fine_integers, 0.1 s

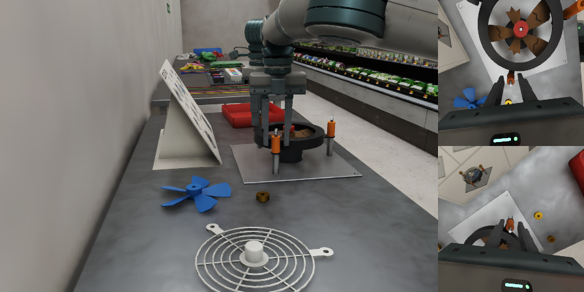R 667 -88 913, 0 0 -100, -34 -94 0, 38. L 588 109 916, 0 0 -100, -98 -18 0, 39. Camera 469 959 1189, 29 -90 -32, -96 -29 -3
66666,-8820,91324,-30927,5365,-20,3803,58837,10922,91612,-24108,20104,-52,3850

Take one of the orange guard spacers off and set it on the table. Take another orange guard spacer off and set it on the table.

66654,-8798,91333,-30915,5364,-17,3803,58846,10896,91386,-24115,20097,-76,3850
